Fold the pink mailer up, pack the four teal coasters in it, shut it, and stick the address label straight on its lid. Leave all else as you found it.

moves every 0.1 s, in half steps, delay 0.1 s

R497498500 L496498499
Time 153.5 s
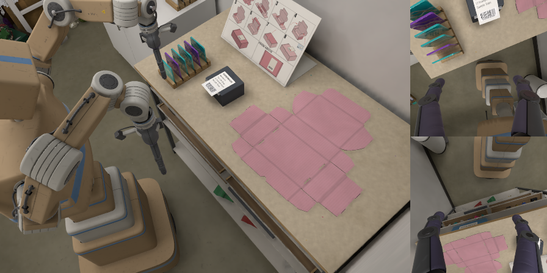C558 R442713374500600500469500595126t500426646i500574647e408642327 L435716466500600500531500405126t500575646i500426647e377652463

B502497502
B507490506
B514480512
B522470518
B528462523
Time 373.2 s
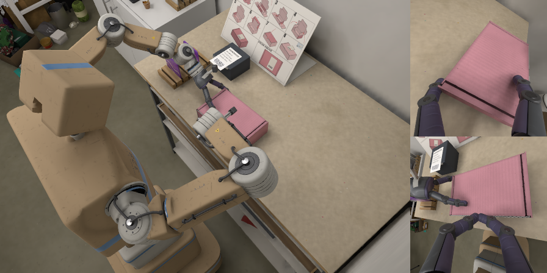C558 R488747416508579561558547433000t500494645i500504646e509673331 L488765454558565451464467413126t500574646i500427647e395693483

R567488485498490493500t500505496i500489494 L487452526
R555492498498482487500t500499499i500498499 L480424541t500499501i500502501
R540494506498474485500i500499499 L471412538t500502499i500498499
R533496508498468482500t500500499 L468424533t500490499i500509499
R532496510499466480500t500501499 L470448527t500490499
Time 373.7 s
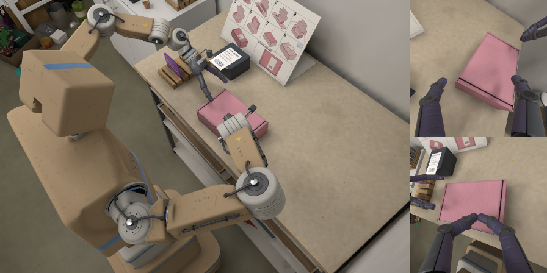C558 R503746414505579561571540442000t500491645i500505646e512675320 L484750462558566451464467413125t500571647i500430648e389685485

R532496510499466480500 L478472521t500490499i500509499
R529498510499468480500e498496509 L489488509t500493499i500510499
R527498508498468482500 Lt500494500i500511500
R525496509498466482500 Lt500495500i500511500
R522496509499466480500t500502499i500498499 Lt500494500i500512500
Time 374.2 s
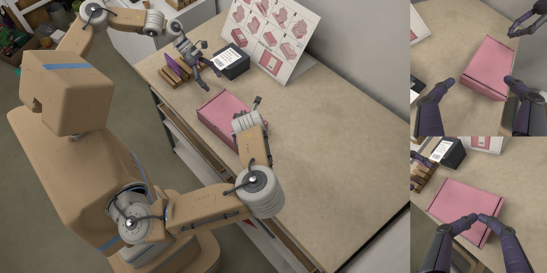C558 R511745417500580560591525466000t500491645i500505646e512674320 L480746465557566451463467413091t500556646i500448647e384681487

R522496509499466480500 Lt500493500i500511500
R519496509498468482500t500502500 Lt500492500i500512500
R516496509498468482500 Lt500492500i500512500
R515496508499468480500 Lt500492500i500512500
R512496508499468480500t500502499i500497499 Lt500492500i500512500
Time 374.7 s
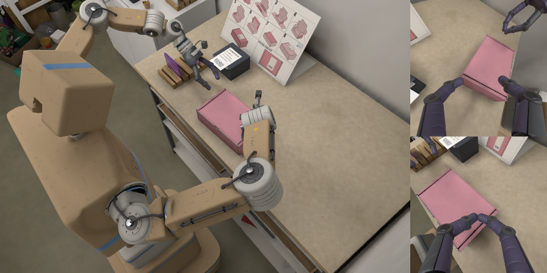C558 R517745420496581558599509495000t500491645i500505646e511673324 L480746465557566451463467413062t500544646i500466647e384681487

R509498505498474485500 Lt500489500i500512500
Rt500502499 Lt500488500i500506500
Lt500488500i500505500
R499496499 Lt500488500
Lt500495499i500511497
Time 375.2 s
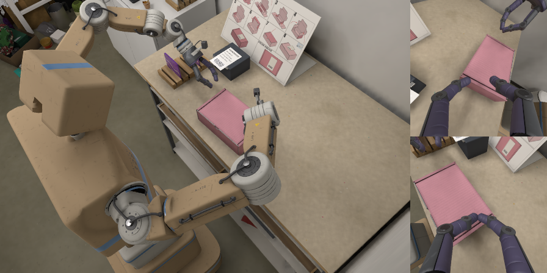C558 R518745421494582557600500510000t500491645i500505646e510672327 L480746465557566451463467413033t500527646i500478647e384681487

Lt500496500i500501500
hold
hold
R497498497t500503499
hold
R497498497
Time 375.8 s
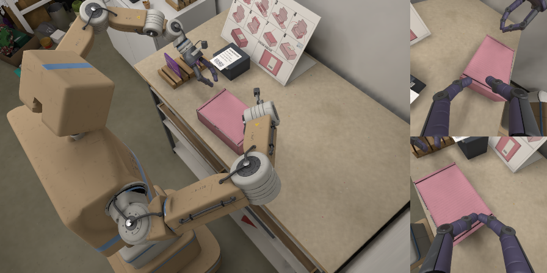C558 R518745421494582557600500510000t500492645i500505646e510672327 L480746465557566451463467413025t500521646i500480647e384681487

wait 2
L497498500489480501500
L495498503475460501500
L490498505469450502500
L490498508469448502500
L492498512470448500500
